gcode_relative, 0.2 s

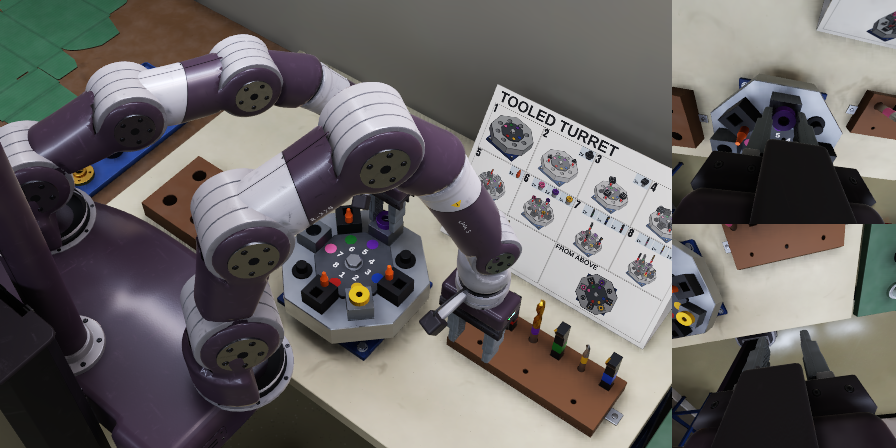R 332 -364 257, 0 1 -100, 0 -100 -1, 45. L 515 -67 133, 0 0 -100, 0 -100 0, 33. Base. Camera -291 -690 1362, 47 43 -77, 64 -77 -4

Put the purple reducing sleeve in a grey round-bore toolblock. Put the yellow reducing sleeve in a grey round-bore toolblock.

T2 G91 G1 X0.3 Y-0.2 Z-0.9 A0.0 B0.0 C0.0 S21.9
